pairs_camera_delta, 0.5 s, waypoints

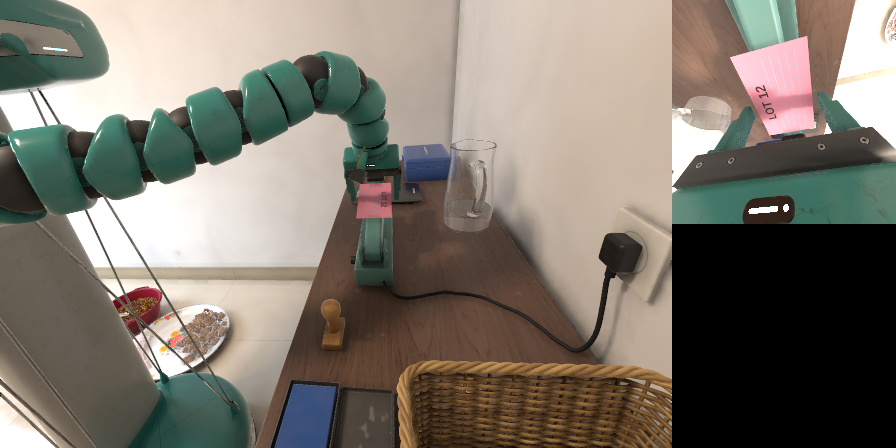R 88 -68 720, 16 63 76, -98 2 18, 88. Camera 402, -10 -89 -44

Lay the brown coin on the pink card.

position x=-1 y=-5 z=-13 rotation rx=-0.6 ry=-0.9 rz=-0.5 grip=-5
